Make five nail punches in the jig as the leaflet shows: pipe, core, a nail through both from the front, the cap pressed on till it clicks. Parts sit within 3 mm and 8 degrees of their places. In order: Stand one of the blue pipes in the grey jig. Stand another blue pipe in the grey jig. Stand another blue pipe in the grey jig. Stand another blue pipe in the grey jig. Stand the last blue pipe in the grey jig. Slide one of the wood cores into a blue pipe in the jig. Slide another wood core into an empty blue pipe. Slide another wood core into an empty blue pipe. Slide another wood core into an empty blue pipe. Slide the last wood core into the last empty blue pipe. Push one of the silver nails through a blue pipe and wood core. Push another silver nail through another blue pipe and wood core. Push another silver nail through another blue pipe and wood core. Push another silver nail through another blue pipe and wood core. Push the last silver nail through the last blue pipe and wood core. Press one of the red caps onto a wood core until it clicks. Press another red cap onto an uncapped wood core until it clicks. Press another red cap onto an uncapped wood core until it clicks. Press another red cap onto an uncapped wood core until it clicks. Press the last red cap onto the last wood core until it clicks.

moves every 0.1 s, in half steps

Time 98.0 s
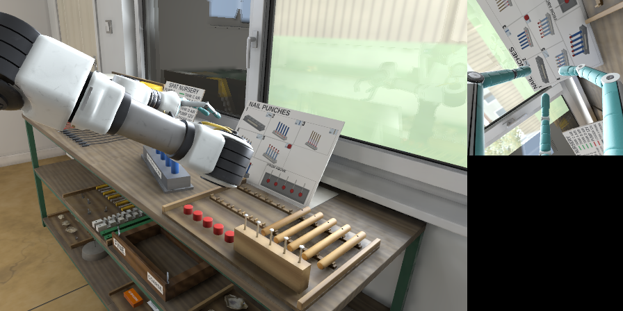C519 R487555514572538558431552551052t500468699i527516700m472516700e496550410

R654444455459532508500e573360478
R638466458462530518500e557372474
R624476456465528528500e548382466
R613480446469530535500e540394461
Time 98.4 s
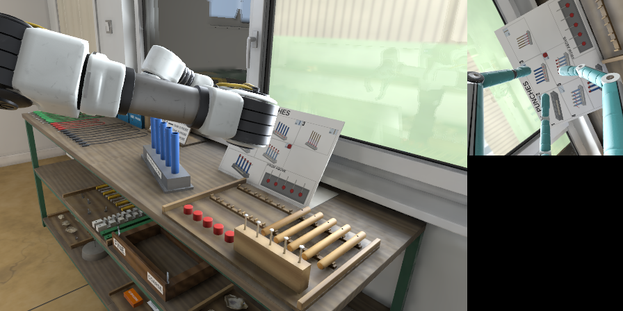C519 R511551506575556535435557550052t500468699i527516700m472516700e506528407

R602482437472530540500e534402454
R588482427477530542500e528412449
R576482420483530547500e526420440
R562480414486530550500e522430435
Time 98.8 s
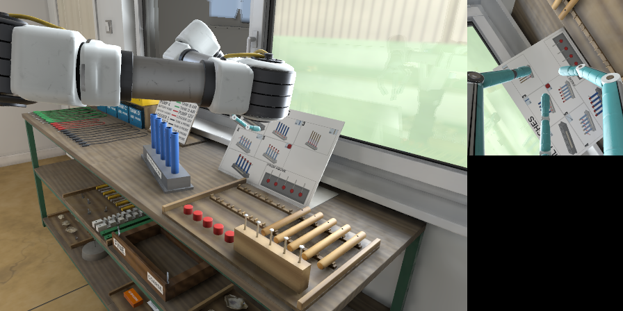C519 R525550493564575515432547555052t500468699i527516700m472516700e511513399

R552480409489528552500e519438432
R543478401491526551500e517450418
R538478392493524552500e514462410
R534478387497520551500e511476405
